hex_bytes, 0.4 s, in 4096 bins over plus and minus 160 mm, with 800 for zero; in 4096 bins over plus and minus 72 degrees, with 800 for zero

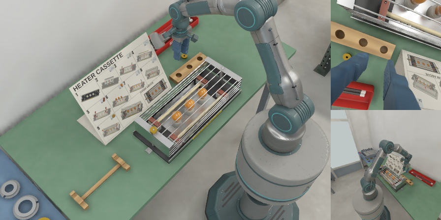R 36 1202 1150, -5 100 -7, -66 -9 -75, 36. Base. Camera 1347, -1 82 58, 100 2 0

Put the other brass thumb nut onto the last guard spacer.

6593748E97D182E577989800800800
